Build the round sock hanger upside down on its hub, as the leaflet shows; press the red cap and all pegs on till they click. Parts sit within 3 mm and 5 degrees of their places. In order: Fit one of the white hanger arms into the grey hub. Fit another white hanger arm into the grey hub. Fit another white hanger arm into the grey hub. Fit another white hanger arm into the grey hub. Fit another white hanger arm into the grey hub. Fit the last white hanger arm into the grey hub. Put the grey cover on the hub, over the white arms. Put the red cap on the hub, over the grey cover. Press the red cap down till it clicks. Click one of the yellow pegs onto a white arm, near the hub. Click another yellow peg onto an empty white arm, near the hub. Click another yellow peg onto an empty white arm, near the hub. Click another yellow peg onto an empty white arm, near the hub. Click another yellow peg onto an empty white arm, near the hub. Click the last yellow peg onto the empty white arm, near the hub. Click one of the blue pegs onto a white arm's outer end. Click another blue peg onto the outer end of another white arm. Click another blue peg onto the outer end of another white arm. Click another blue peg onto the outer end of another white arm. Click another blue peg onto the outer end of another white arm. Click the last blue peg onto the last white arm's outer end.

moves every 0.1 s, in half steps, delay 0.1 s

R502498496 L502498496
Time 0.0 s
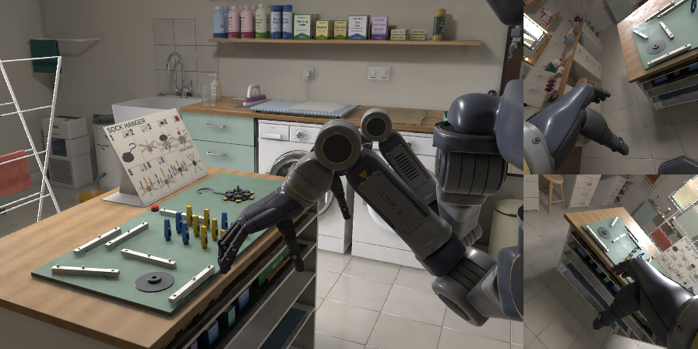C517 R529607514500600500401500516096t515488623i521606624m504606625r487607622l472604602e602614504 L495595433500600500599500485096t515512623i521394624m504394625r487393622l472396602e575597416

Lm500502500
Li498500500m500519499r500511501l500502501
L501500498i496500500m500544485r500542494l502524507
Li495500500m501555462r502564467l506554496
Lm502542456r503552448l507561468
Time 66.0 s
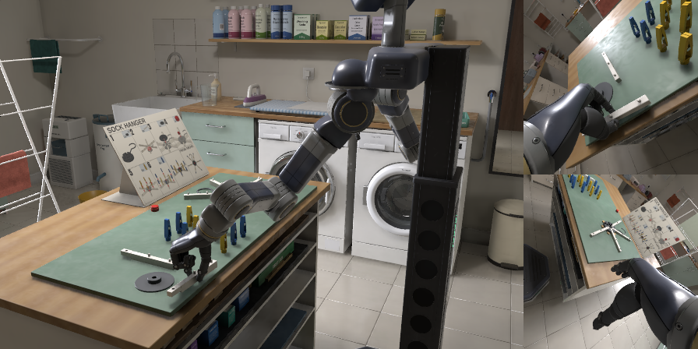C517 R576608709500600500405500468096t515488623i521606624m504606625r487607622l472604602e633610679 L456639507500600500588500452003t515467624i517442625m506456570r490460561l479461556e505613556

L512440545500522500500i501508497m500500497r500500497l500500498e528522477
L512466533500518500500m500500497l500500498e565548442
L513484532503516499500m500500497r499499498e575546431
L512488536503516499500m500500497l500499499e562532443
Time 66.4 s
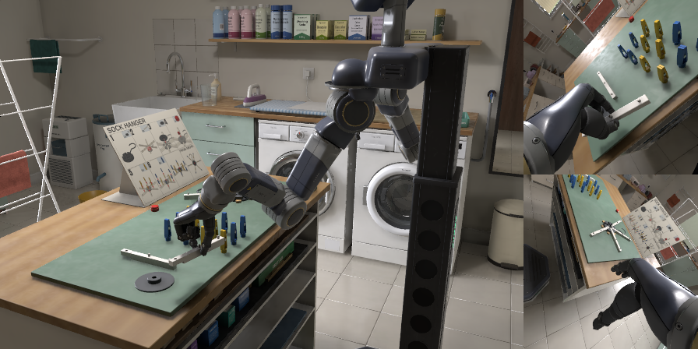C517 R576608709500600500405500468096t515488623i521606624m504606625r487607622l472604602e633610679 L459627517500600499579500439003t515467624i516443625m507456566r490460558l479461553e514619548

L511486535503516499500e546520452
L511484535502514501500e536512458
L513484539502516501500m500499499r500499499l500499499e531506462
L520486568503532499500e537506465
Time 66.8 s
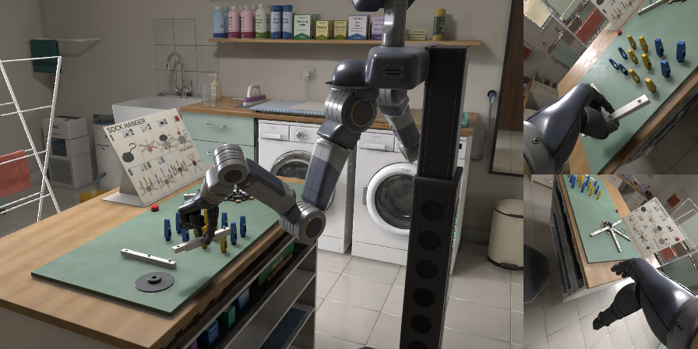C517 R576608710500600500405500468096t515488623i521606624m504606625r487607622l472604602e633610679 L461624526500600499571500429003t515467624i516443625m507456564r490459557l478459552e523622539

L530490600503546499500e537506470
L533496615502552501500i501507498m500500499r500498499l500499499e528506481
L533498620502554501500e515504490
L532500619502554501500e505498487
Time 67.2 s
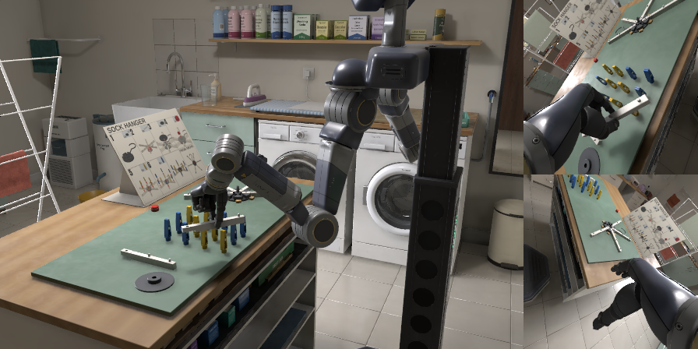C517 R576608709500600500405500468096t515488623i521606624m504606625r487607622l472604602e633610679 L467623547499600499544500410003t515467624i516442625m507455563r490457556l478458551e529623534

L532500617503552499500e497492476
L533498615503552499500e482484465
L532498615502554501500e464474461
L531498616502554501500e447462460
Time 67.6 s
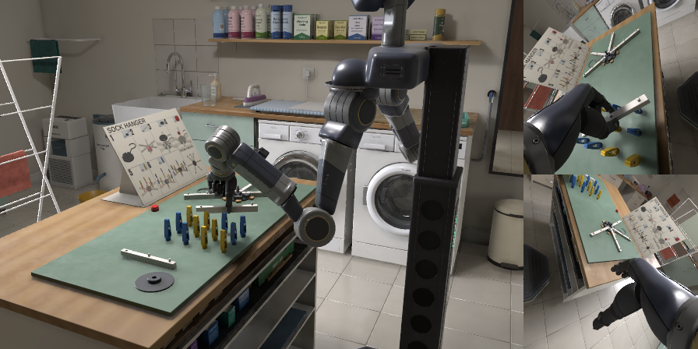C517 R576609710500600500405500468096t515488623i521606624m504606625r487607622l472604602e633610679 L474623573500600500505500400003t515466624i516442625m507455562r490457556l478458551e527621529

L532500617503554499500e432462484
L532500617503552499500e425468517
L532500619504552502500e423470543
L531502621504554502500e425466560
